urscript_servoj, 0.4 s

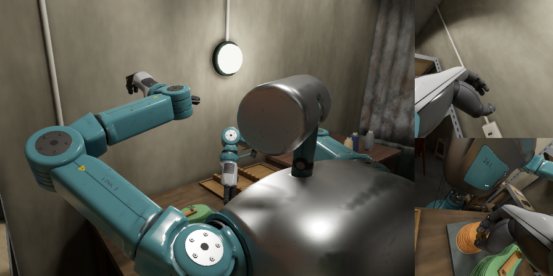R joints 99 37 -90 90 127 -85 -83, 443 -134 109, 0 0 -100, -70 71 0, 15, tips 15 31 124, 24 58 125, 6 63 125. L joints 123 30 -80 112 24 -93 90, 590 110 470, 84 -1 -55, -53 -24 -81, 31, tips 15 -24 125, 24 -70 125, 6 -70 125. Torso joints 266. Base. Camera -218 432 614, 78 -55 -30, -58 -82 0
servoj([1.7318, 0.6511, -1.5702, 1.5662, 2.2128, -1.4891, -1.4568]) # right
rq_move(216) # right
set_thumb([0.015, 0.031, 0.124]) # right
set_index([0.024, 0.058, 0.125]) # right
set_middle([0.006, 0.063, 0.125]) # right
servoj([2.1537, 0.5317, -1.4023, 1.9561, 0.4230, -1.6308, 1.5691]) # left
rq_move(172) # left
set_thumb([0.015, -0.024, 0.125]) # left
set_index([0.024, -0.070, 0.125]) # left
set_middle([0.006, -0.070, 0.125]) # left
set_torso([0.266])
set_base([0.000, 0.000, 0.0000])

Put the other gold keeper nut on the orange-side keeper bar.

servoj([1.7242, 0.1578, -1.5791, 1.2606, 2.2022, -1.7036, -1.7717]) # right
rq_move(255) # right
set_thumb([0.017, 0.046, 0.120]) # right
set_index([0.022, 0.050, 0.122]) # right
set_middle([0.006, 0.056, 0.122]) # right
servoj([2.1525, 0.5329, -1.4028, 1.9594, 0.4217, -1.6309, 1.5707]) # left
rq_move(171) # left
set_thumb([0.015, -0.023, 0.125]) # left
set_middle([0.006, -0.071, 0.125]) # left
set_base([0.000, 0.000, -0.0001])
